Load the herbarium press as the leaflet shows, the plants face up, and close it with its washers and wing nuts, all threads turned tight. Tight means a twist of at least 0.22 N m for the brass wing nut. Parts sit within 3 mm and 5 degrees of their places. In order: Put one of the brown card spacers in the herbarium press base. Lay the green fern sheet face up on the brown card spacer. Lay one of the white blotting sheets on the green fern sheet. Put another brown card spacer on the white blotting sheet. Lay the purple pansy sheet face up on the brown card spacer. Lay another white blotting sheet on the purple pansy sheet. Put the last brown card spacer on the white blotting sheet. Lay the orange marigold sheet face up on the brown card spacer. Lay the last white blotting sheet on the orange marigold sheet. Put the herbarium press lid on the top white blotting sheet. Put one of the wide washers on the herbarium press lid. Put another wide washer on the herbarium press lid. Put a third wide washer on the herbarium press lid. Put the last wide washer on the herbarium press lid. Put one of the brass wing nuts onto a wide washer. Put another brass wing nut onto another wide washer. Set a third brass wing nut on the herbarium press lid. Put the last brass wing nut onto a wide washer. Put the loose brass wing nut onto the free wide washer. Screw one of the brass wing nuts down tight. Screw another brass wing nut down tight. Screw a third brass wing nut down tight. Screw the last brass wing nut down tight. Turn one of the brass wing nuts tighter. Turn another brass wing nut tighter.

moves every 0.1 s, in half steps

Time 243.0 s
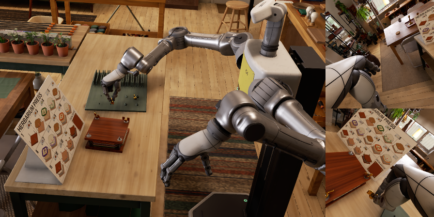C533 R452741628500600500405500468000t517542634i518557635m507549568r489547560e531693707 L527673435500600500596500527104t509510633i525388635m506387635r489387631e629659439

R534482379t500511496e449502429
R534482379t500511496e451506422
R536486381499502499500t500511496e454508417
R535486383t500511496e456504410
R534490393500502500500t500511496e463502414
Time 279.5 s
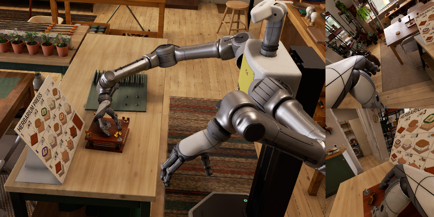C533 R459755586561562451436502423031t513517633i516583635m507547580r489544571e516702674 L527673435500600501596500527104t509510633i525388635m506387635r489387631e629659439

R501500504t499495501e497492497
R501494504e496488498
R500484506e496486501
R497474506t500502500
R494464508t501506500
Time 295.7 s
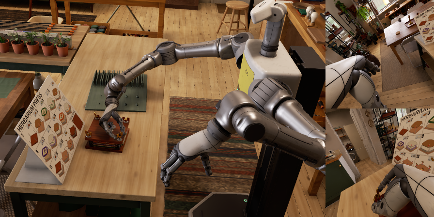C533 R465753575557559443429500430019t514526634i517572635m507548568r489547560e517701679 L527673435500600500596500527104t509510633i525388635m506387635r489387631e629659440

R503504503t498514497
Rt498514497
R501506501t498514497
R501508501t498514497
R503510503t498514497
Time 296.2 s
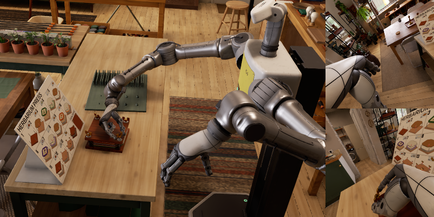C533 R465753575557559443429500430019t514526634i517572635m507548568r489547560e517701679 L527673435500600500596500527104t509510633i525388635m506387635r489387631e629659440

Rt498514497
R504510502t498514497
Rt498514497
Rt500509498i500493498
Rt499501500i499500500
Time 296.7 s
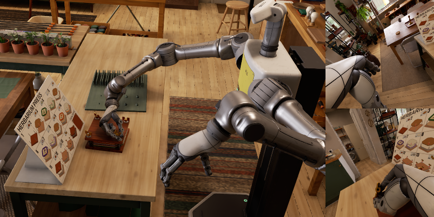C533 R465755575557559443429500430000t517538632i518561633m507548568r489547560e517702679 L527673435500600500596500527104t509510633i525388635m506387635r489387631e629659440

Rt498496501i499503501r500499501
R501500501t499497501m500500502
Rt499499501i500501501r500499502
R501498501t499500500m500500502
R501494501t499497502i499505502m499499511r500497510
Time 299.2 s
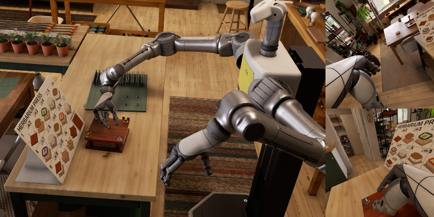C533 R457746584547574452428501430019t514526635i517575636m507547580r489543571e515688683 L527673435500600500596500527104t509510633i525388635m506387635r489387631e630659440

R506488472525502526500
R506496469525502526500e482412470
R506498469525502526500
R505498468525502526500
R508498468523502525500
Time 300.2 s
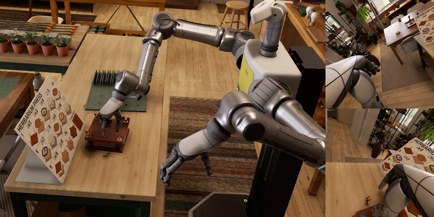C533 R459745568504600494426499433028t514520634i516581636m507547580r489543571e509659663 L527673435500600500596500527104t509510633i525388635m506387635r489387631e629659440

R506500466525502526500
R506502466525502526500
R508504468523502525500e496490426
R508506470523502525500
R508512473526500525500
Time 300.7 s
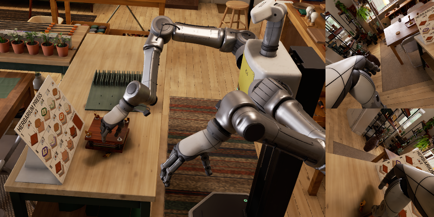C533 R459745559480597517425497434028t514520634i516581636m507547580r489543571e508658646 L527673435500600500596500527104t509510633i525388635m506387635r489387631e629659440

R509522478526500525500
R510532485526500525500
R513542490526500525500
R514546492526500525500
R510552493523500525500e513534430
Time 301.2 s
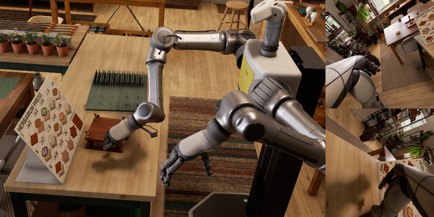C533 R460754556460582540426496433028t514520634i516581636m507547580r489543571e509664628 L527673435500600500596500527104t509510633i525388635m506387635r489387631e629659440

R506560497521500522500e513552441
R501558501518500516500e509568463
R501546504512500510500e506564486
R501528504506500506500e504538493
Re503510494
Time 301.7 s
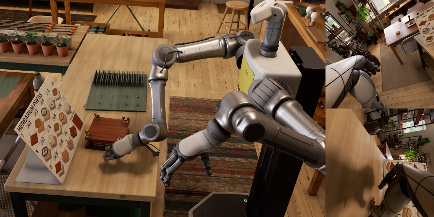C533 R460766556450570551426496432028t514520634i516581636m507547580r489543571e511679620 L527673435500600500596500527104t509510633i525388635m506387635r489387631e629659440

hold
hold
R503502503
hold
hold
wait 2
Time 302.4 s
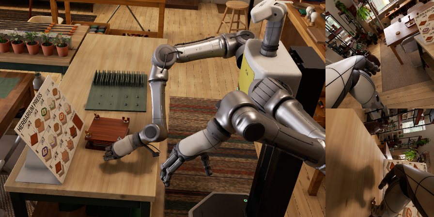C533 R460766556449570551426496432028t514520634i516581636m507547580r489543571e512678619 L527673435500600500596500527104t509510633i525388635m506387635r489387631e629658440

R498506507
R494512511e498520513
R490518515e497538520
R487522518499500501500
R487520518
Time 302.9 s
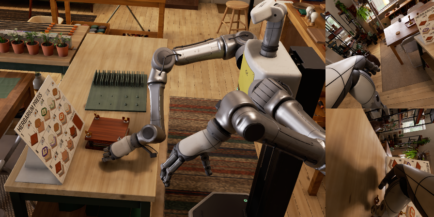C533 R457770559449570550426495432028t514520634i516581636m507547580r489543571e511684623 L527673435500600500596500527104t509510633i525388635m506387635r489387631e629659440

R487512515
R490508515
R491504514
R493502513
R494502508
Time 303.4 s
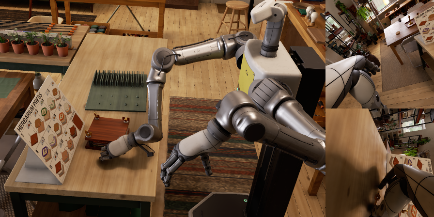C533 R454772562449570550427495432028t514520634i516581636m507547580r489543571e511686626 L527673435500600501596500527104t509510633i525388635m506387635r489387631e629659440

R497502506
hold
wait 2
R501504501t501504500i500496500
R500506503t501505500i500495500
Ri500495500
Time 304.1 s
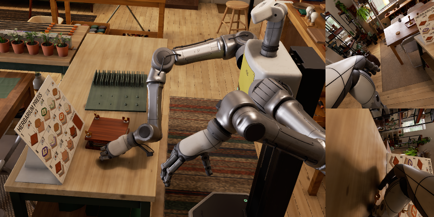C533 R454772562449570551426495432027t514520634i516579636m507547580r489543571e511686626 L527673435500600500596500527104t509510633i525388635m506387635r489387631e629659440

Ri500494500
R500506503t501505500i500494500
Ri500494500
Rt501506500i500494500
Ri500494500
Rt500505499i500496499
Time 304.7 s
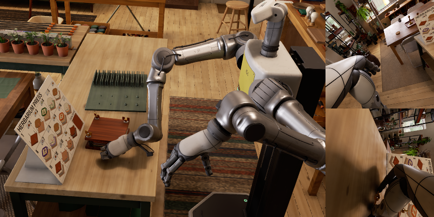C533 R454772562449570551426496432022t514521635i516570636m507547580r489543571e511686626 L527673435500600501596500527104t509510633i525388635m506387635r489387631e629659440

Rt501510498i501492497m500500498r500500498
Rt501515497i502488496m500500496r500500497
Rt501516497r500500497
R500502503t501516497m500500497r500500497
R501498501t501516497m500500497r500500497
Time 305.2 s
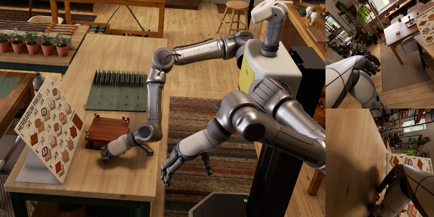C533 R454772563449570551426496432020t514521634i517568635m507547576r489543568e510686626 L527673435500600500596500527104t509510633i525388635m506387635r489387631e629659440

R504492499t501515498i501489497m500500497r500500497
R509486495t501511498i501492498m500500497r500500497
R513480490t500507499i500495499m500500497r500501497
R516474488t500507499m500500497
R516470488t500507499r500502499e500472489
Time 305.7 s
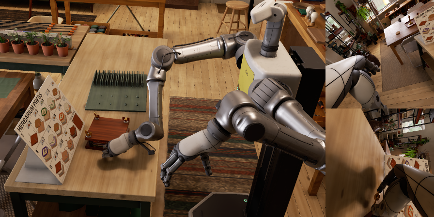C533 R456767560449570550427495432020t514522634i516570636m507547571r489544563e510683626 L527673435500600500596500527104t509510633i525388635m506387635r489387631e629659440

R514470489t500507499
R512472492
R509476495
R504484499
hold
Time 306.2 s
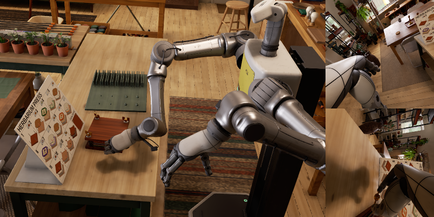C533 R458760558449570550427495432020t514522634i516570636m507547570r489546563e510677625 L527673435500600501596500527104t509510633i525388635m506387635r489387631e630658440

R501500501
hold
Rt500507499m500500501
Rt500507499i501493498
Rt500507499
R503500500t500507499
Rt500507499
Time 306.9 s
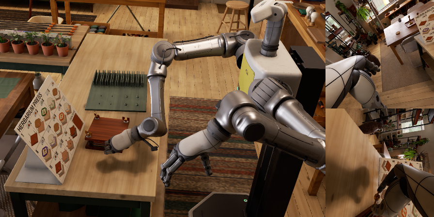C533 R458760558449570550427495432020t514522634i516570635m507547571r489546563e510677625 L527673435500600500596500527104t509510633i525388635m506387635r489387631e630658440

Rt500507499
Rt500507499
Rt499507499
R503492503t499507499
R503478503t499507499
R503462503t499507499
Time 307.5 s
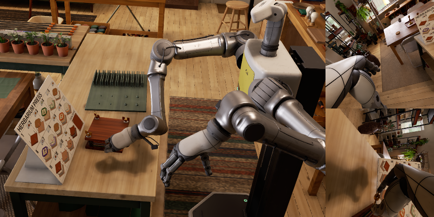C533 R459757558449570550427495432021t514522634i516570635m507547571r489546563e510676625 L527673435500600501596500527104t509510633i525388635m506387635r489387631e630658440

R501446504t499507499e497454503 Le497496500
R502444514500504500500t499508499i501494499e498450507
R505456531501510499500t499508499e497462514 Le493502498
R507476548501516499500t499507499e497480520
R507492560500520500500t499507499i501492498e497486523
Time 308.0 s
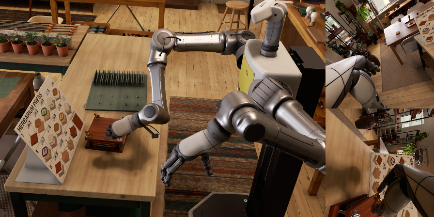C533 R460746565454570555421496439020t514523634i516571636m507547571r489546563e509666630 L527673435500600501596500527104t509510633i525388635m506387635r489387631e629659440

R508500567500524500500t499508498i501491497m500501499
R510502568501524501500t499510498i501489497m500501498r500500499
R511508561501522501500t500512498i502489497m500501498r500501498
R507516554500518500500t500513498i502488497m500500498
R505526540501514499500t499515497i502487496
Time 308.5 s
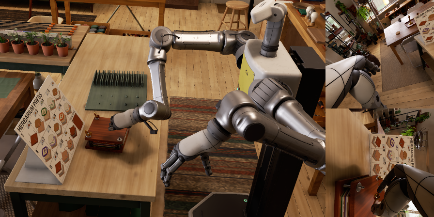C533 R462748582465570562411495455020t514523634i517569635m507548569r489547561e507667638 L527673435500600501596500527104t509510633i525388635m506387635r489387631e629659440

R504536521t499510498i501491498m500500499r500500499e499520499
R504536507t500503500i500498500e499518490
R503530503t499500500i500501501m500500501r500499501e500514489
R503522503t499495502i499506502m500499512r500497511e502514496
R501512501499500501500t500500501i499502502e500510497
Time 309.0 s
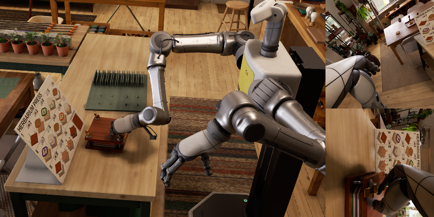C533 R462756583466569564410496457007t516531633i518562634m507547571r489545564e507672637 L527673435500600501596500527104t509510633i525388635m506387635r489387631e629659440

Rt500503501i499500501
R503502503t501505500i500496500
Rt501506500i501495500
Rt501506500i501496500
R501502501t501506500i501495500
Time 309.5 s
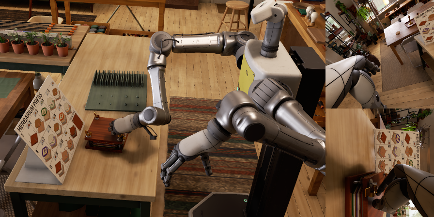C533 R462756584466569563410495457004t516533635i518560636m507547580r489544571e507672638 L527673435500600500596500527104t509510633i525388635m506387635r489387631e629659439

Rt501507500i500495500
Rt501508500
Rt501509499
Rt502510499
R501502501t501507499
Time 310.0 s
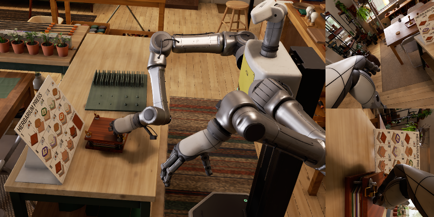C533 R462755584466569564410495457000t517540636i518555636m507547580r489544571e507672637 L527673435500600500596500527104t509510633i525388635m506387635r489387631e629659439

R500494500t500498500i499507502
R501484499499502501500t498485499i498522502
R504474496498508504500t497478499i499525500
R509472492496516507500t497482499i499522499
R512482489496524510500i500513497
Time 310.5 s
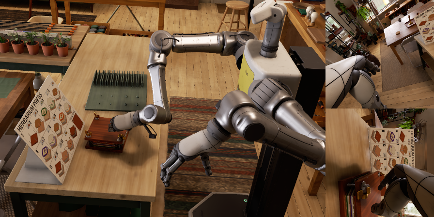C533 R463750582469570565407491465027t514521634i516581637m507547580r489544571e508670636 L527673435500600500596500527104t509510633i525388635m506387635r489387631e629659440

R514492489495530513500i500504498
R514498489494532514500e508518456
R514498489493532515500
R514498489494532514500
R514500489494532514500
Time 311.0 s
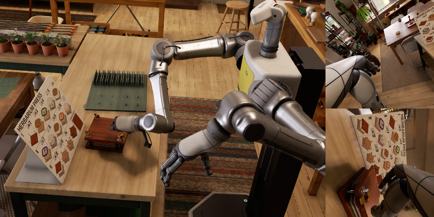C533 R467749579481571568403478495030t513519634i516583635m507547580r489544571e510676626 L527673435500600500596500527104t509510633i525388635m506387635r489387631e629660439

R513500490494532514500e514512454
R513502490494532514500e517494445
R512508492495528513500e517496445
R506514494496522510500e515500452
R501514499497512506500e511500468
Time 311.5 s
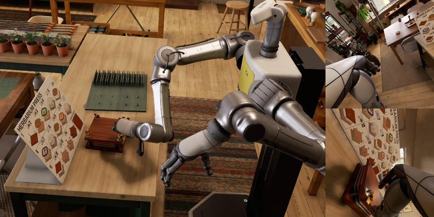C533 R469751576490573568408467521030t513519634i516583635m507547580r489544571e513678614 L527673435500600501596500527104t509510633i525388635m506387635r489387631e629659440

R499514501500504503500e509496478
R500510503
hold
hold
Rt501502500
R500504503499500501500t501503500i500497500
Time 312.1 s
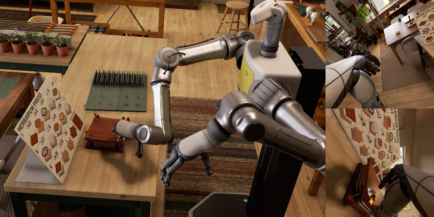C533 R469753576490572568408467522029t514520634i516583635m507547580r489544571e514678611 L527673435500600500596500527104t509510633i525388635m506387635r489387631e629659439

R500508503500498506500t500505499
R503512503501498507500t501509498i501493499m500500498r500500498
R503516503501496510500t500501500i500499500m499500500r500499500
R500514503501496510500t500501500i500498500r499500500
R501510501t499496501i499502501m500500501r500500501e503516500
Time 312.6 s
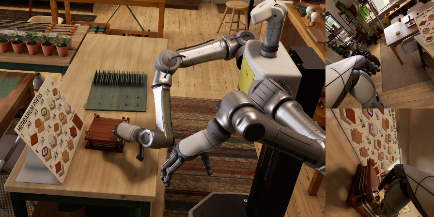C533 R468756576483571568410460519022t514525634i517578635m506547580r489543571e515681610 L527673435500600501596500527104t509510633i525388635m506387635r489387631e629659439

R501506501500500503500e501516501
hold
hold
hold
hold
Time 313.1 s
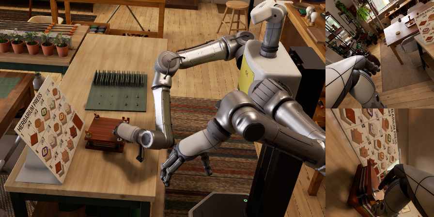C533 R468756576483571569411460519025t514522634i516580636m507547580r489543571e515683611 L527673435500600500596500527104t509510633i525388635m506387635r489387631e629659439

hold
hold
hold
R503500503t500501500i500498500
R506496503497498491500t501505500i500495500
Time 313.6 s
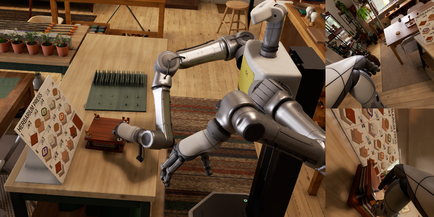C533 R468756576483571568411460519025t514522634i516579636m507547580r489543571e515683611 L527673435500600500596500527104t509510633i525388635m506387635r489387631e629659439

R508494503496498482500t501506500i500494500
R506494503495500477500i500494500
R504494504495500477500t501504500i500493500
R503492503495500477500t501504500i500493500
R503494503495500477500i500493500
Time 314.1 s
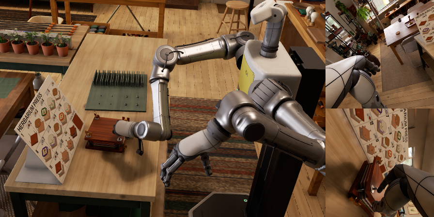C533 R470754576498576565404481520011t515530634i516568636m507547580r489543571e513679616 L527673435500600500596500527104t509510633i525388635m506387635r489387631e629659439

R503494503496500479500t501504500i501493500
R504496504495500480500t501504500i501493500
R506498503496500482500t501504500i501493499
R504500504496500484500t501504500i501493499
R503500503t501504500i501494500
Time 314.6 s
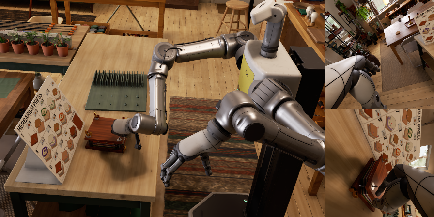C533 R471754577511577563402498520001t516535634i518558635m507547580r489543571e511677619 L527673435500600500596500527104t509510633i525388635m506387635r489387631e629659439

Rt500504500
R501500501500500500500t501504500i500498500
Rt501504500
Rt501504500
Rt501504500
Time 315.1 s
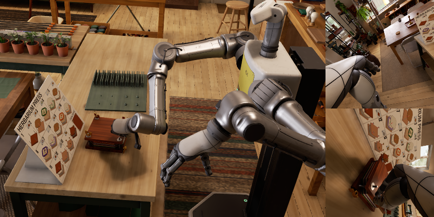C533 R471754577512577562402499520000t517541634i518556636m507547580r489543571e511677619 L527673435500600501596500527104t509510633i525388635m506387635r489387631e629659439

Rt501505500
Rt500503499i500496499
Rt501504498i501494498m500500498r500500498
Rt500504498m500500497r500500497
Rm500500496r500500497
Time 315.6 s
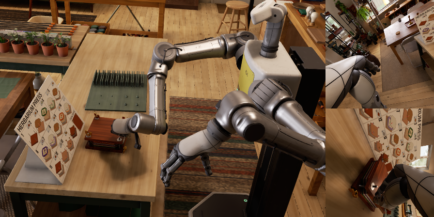C533 R471754577512577562402499520000t517542634i518555635m507547577r489543569e511677619 L527673435500600500596500527104t509510633i525388635m506387635r489387631e629659439

Rm500500497r500500497
R510500502500496500500t500502500i500499500r500500499
R521500499500488503500t498491500i499512501m500500502r500500501e499484501
R530500496501478504500t496480500i498522501m500500504r500500504
R537500495501470504500t496478500i498525500m500500505r500500504
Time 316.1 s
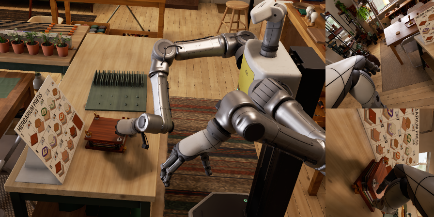C533 R474753576504577564401497511006t516534635i517565636m507547578r489543569e511674621 L527673435500600501596500527104t509510633i525388635m506387635r489387631e629659440

R535504497501466504500m500500502
R526508498503466503500i500508499m500500501
R517512498501466501500
R513512499501464501500
R513514499504464502500e496482510
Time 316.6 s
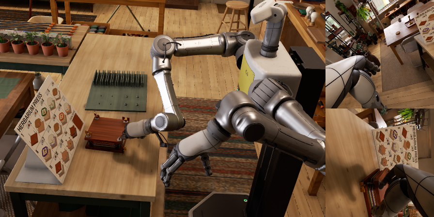C533 R480756575478575562404494474030t513519634i516582635m507547580r489543571e509671626 L527673435500600501596500527104t509510633i525388635m506387635r489387631e629659440

R511514500504464502500
R510514499501464501500
R510514499501464501500
R511514500504464502500
R510512502503464503500e498484513
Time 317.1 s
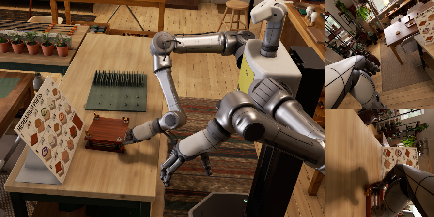C533 R481759573457572554419494442030t513519634i516582635m507547580r489543571e509669629 L527673435500600501596500527104t509510633i525388635m506387635r489387631e629659440

R508512500501464501500
R508514500503466500500
R508516500503466500500
R507516502501464501500
R504518504501464501500e497490525
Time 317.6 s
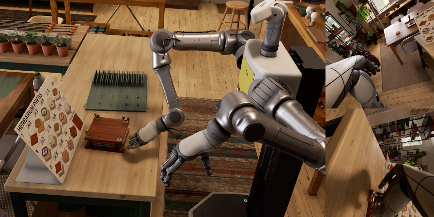C533 R483763572440570538443495418030t513519634i516582635m507547580r489543571e508667635 L527673435500600501596500527104t509510633i525388635m506387635r489387631e629659440

R498518504501464501500e496500534
R493522504501464501500e494520555
R484528507500464500500e494532566
R480528508499470499500e497534561
R483522508499478499500e500528550
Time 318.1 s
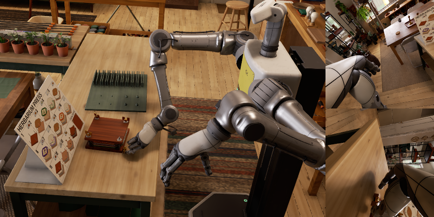C533 R479769573431570518471496405030t513519634i516583635m507547580r489543571e507672648 L527673435500600500596500527104t509510633i525388635m506387635r489387631e629659440

R491514505500486500500e501518530
R496504501499494501500
hold
hold
hold
R498502504e501504507
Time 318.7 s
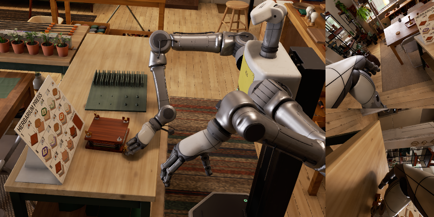C533 R478770572430569515475495403030t513519634i516583635m507547580r489543571e507675652 L527673435500600501596500527104t509510633i525388635m506387635r489387631e629660439

R496502504e501508510
R493502504e501510513
R490504504e502516517
R487504504500502500500
R489504505
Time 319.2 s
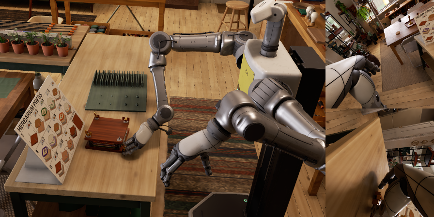C533 R475770573430570515475495403030t513519634i516583635m507547580r489543571e508679656 L527673435500600501596500527104t509510633i525388635m506387635r489387631e629659440

R493504504
R494502503
hold
hold
hold
Rt501505500i500497500
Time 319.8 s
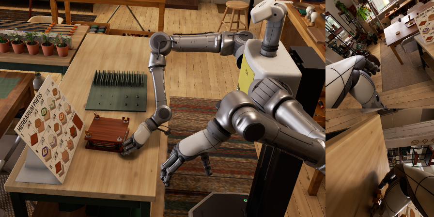C533 R473771573430570516474495404030t513519634i516583635m507547580r489543571e508679656 L527673435500600501596500527104t509510633i525388635m506387635r489387631e629659440

Rt501507500i500495500
Ri500495500
Rt501505500i500495500
Rt501505500i500495500
Rt501505500i500495500
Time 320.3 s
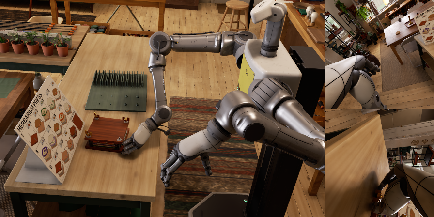C533 R474771573430570516474495404019t515527635i516576636m507547580r489543571e508679656 L527673435500600500596500527104t509510633i525388635m506387635r489387631e629659440

Rt500502499i500497499
Rt501506498i501493498m500500498r500500498
Rt501510497i501490497m500500496r500500497
Rt501511498i501491498r500500497
Rt501510498m500500497r500500497
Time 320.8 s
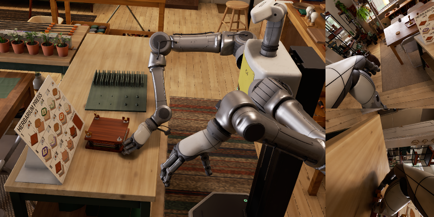C533 R473771573430570516474495404018t515527634i517575635m507547576r489543568e508679656 L527673435500600500596500527104t509510633i525388635m506387635r489387631e629659440

Rt501510498m500500497r500500497
Rt501510498m500500497r500500497
Rt501510498m500500497r500500497
Rt501510498m500500497r500501497
R504500502t500510498m500500497r500501497
